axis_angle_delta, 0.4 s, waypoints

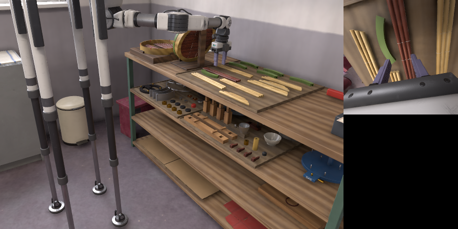R 772 -247 905, -1 1 -100, 100 0 -1, 50. Base. Camera -392 -1392 1365, 53 73 -44, 81 -58 2

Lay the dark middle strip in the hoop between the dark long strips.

position: 1.7 0.1 -1.9; rotation: -0.61 -0.79 0.01 0.6
base: 0.0 0.0 0.0
